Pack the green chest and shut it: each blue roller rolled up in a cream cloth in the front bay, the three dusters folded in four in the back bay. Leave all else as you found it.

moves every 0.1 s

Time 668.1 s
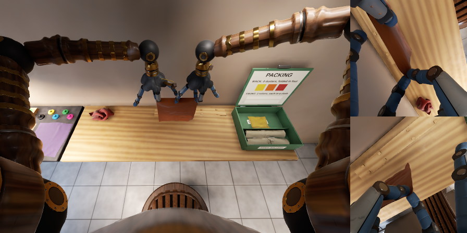C557 R532643376500600500517500401000t500490675i624500674m500507674r385500677e617529333 L476643376500600501533501406000t500509676i615500677m499491677r376500674e381554336 E500556

hold
hold
hold
hold
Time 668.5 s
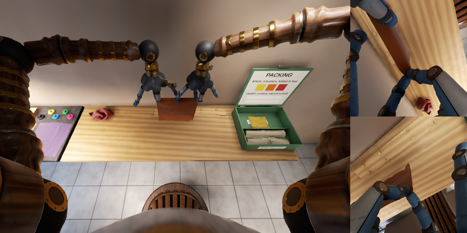C557 R532643376500600500517500401000t500490675i624500674m500507674r385500677e617529333 L476643376500600501533501406000t500509676i615500677m499491677r376500674e381554336 E500556

hold
hold
hold
hold
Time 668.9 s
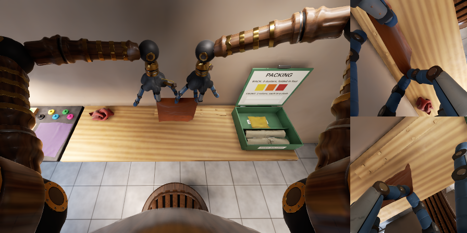C557 R532643376500600500517500401000t500490675i624500674m500507674r385500677e617529333 L476643376500600501533501406000t500509676i615500677m499491677r376500674e381554336 E500556

hold
R500503501 L500503501
R500507503 L500507503
R500510504 L500510505
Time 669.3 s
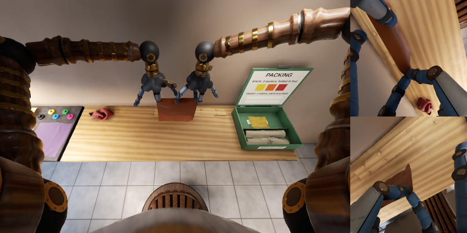C557 R532645377500600500517500401000t500490675i624500674m500507674r385500677e616530334 L476645377500600501533500406000t500509676i615500677m499491677r376500674e381555337 E500556

R500511504 L500511505
R501512504 L500512504
R501512503500500500500 L500512503
R500512501 L500511501
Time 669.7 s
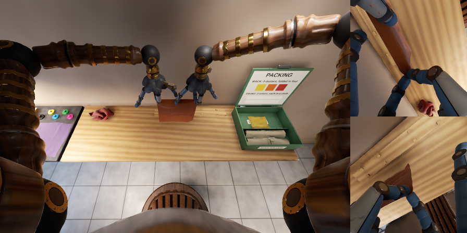C557 R532650379500600500517500401000t500490675i624500674m500507674r385500677e615534335 L476650379500600500533500406000t500509676i615500677m499491677r376500674e382558337 E500556

R500510500 L500510500
R500508498 L500508497
R500507495 L500507494
R500506490 L500506490
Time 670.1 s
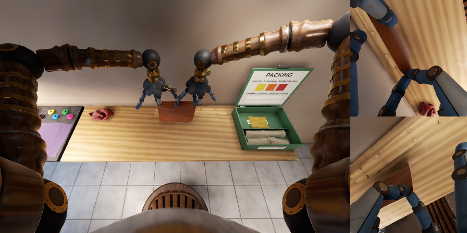C557 R532654379500600500517500401000t500490675i624500674m500507674r385500677e615537336 L476654379500600501533500406000t500509676i615500677m499491677r376500674e382560337 E500556

R500506487 L500506487
R500506484 L500505485
R500505483 L500505483
R500505482 L500506483
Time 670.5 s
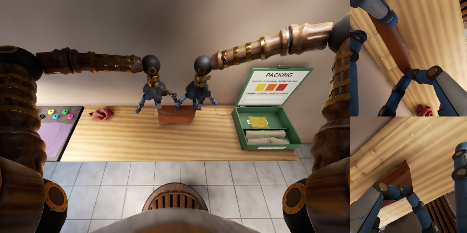C557 R532657373500600500517500401000t500490675i624500674m500507674r385500677e616537336 L476657373500600501533501406000t500509676i615500677m499491677r376500674e381561336 E500556

R500506482 L500506482
R500507482 L500506482499500500500
R500507482 L500507482
R500507482 L500507481e495510497
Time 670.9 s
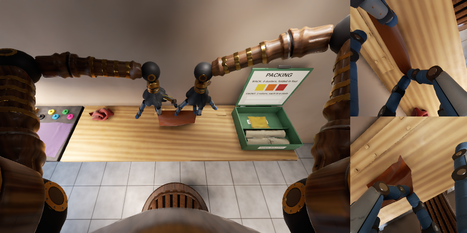C557 R532660365500600500517500401000t500490675i624500674m500507674r385500677e617537335 L476660366500600500533500406000t500509676i615500677m499491677r376500674e379563336 E500556

R500507480 L500507481
R501507479 L500508480
R501508479 L500508479
R500508480 L500508479
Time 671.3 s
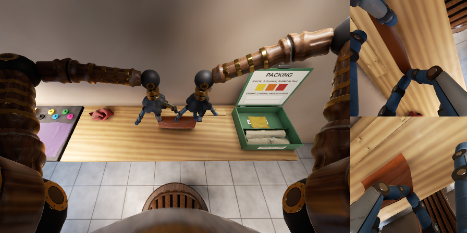C557 R532664357500600500517500401000t500490675i624500674m500507674r385500677e618538335 L476664357500600500533500406000t500509676i615500677m499491677r376500674e378566334 E500556

R500508481 L500508480
R500509481 L500509481
R500510482 L500510482
R500511483 L500511483
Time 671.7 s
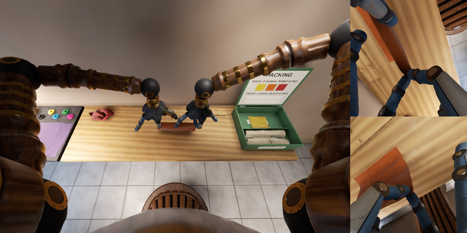C557 R532668349500600500517500401000t500490675i624500674m500507674r385500677e618541335 L476668350500600500534500406000t500509676i615500677m499491677r376500674e377568334 E500556

R500512483 L500512483
R500514483 L500514484
R500515483 L500515484
R500516484 L500516484
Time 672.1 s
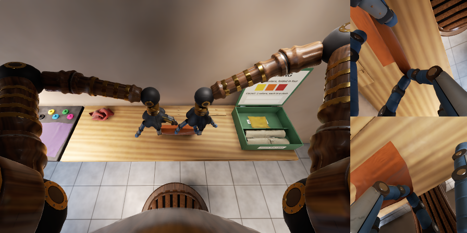C557 R532674342500600500517500401000t500490675i624500674m500507674r385500677e618546337 L476675343500600500533500406000t500509676i615500677m499491677r376500674e377572333 E500556

R500516484 L500516484
R500515486 L500515486
R500514488 L500513488
R500511490 L500511490e500514497
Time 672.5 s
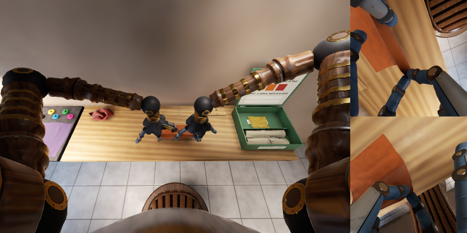C557 R531681337500600500517500401000t500490675i624500674m500507674r385500677e617552338 L476681337500600500533500406000t500509676i615500677m499491677r376500674e377577333 E500556

R500508492 L500509492e499512497
R500505495 L500505495e500506499
Le501500501
hold
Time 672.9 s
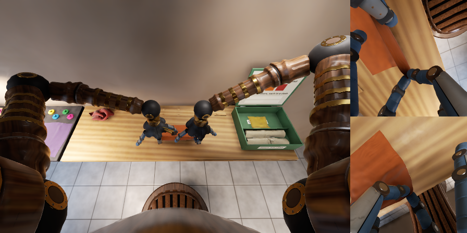C557 R532684335500600500517500401000t500490675i624500674m500507674r385500677e617555338 L476684335500600500533500406000t500509676i615500677m499491677r376500674e377580332 E500556

hold
hold
hold
R500501504498500500500 L500502505499500499500
R500504510496500499500 L500504511497500498500
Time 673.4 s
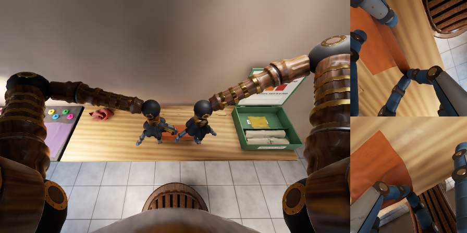C557 R532684336500600499517499401000t500490675i624500674m500507674r385500677e617555338 L476685336501600499533499406000t500509676i615500677m499491677r376500674e377580332 E500556

R500506516496500499500 L500505515495500498500
R500507519496500499500 L499507518495500498500
R500507519495500499500 L499508519496500499500
R500507518496500499500 L500508518497500499500
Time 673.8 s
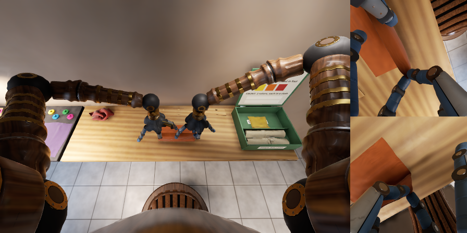C557 R532688343502600492517491402000t500490675i624500674m500507674r385500677e614557339 L476688344503600492533491406000t500509676i615500677m499491677r376500674e377581332 E500556

R500508517496500500500 L500507517497500498500
R500508516496500500500 L500507517496500498500
R501507516496500499500 L500507516496500498500
R501507517496500499500 L500507516496500498500
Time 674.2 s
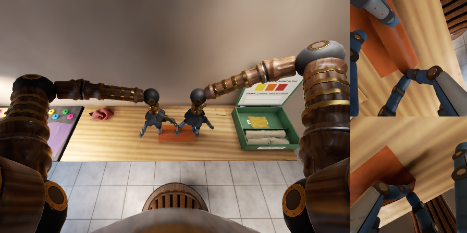C557 R532691351503599485517485403000t500490675i624500674m500507674r385500677e612560341 L476691351506599486533485407000t500509676i615500677m499491677r376500674e379583333 E500556

R500508516496500499500 L500508516496500498500
R500509515496500499500 L500509516496500499500
R500509515496500499500 L500509515496500499500
R500509515497500499500 L500509514497500498500
